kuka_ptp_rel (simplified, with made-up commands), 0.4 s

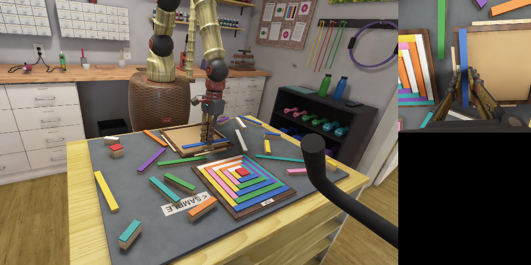R joints -11 20 36 94 -3 30 -86, 558 97 923, 1 -2 -100, -99 -17 -1, 18. Torso joints 306. Base. Camera 1253 -233 1322, -83 34 -44, 34 94 9

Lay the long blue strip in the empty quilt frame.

PTP_REL {A1 -0.07, A2 0.47, A3 0.20, A4 -0.20, A5 -0.06, A6 -0.45, A7 0.13}
GRIP(12.0)
